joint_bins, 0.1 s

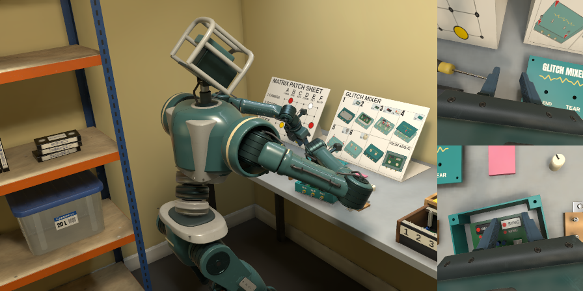R joints 54 44 -72 120 -141 80 61, 461 -134 33, 49 11 -87, 20 -98 -1, 45. L joints 81 35 -93 89 -127 71 61, 605 179 61, 50 10 -86, 1 -99 -11, 40. Torso joints 372. Base. Camera -654 -1226 828, 47 80 -37, 84 -53 -9

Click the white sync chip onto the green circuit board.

130 128 129 129 130 130 128 99 128 128 128 128 128 128 128 92 128 128 128 128
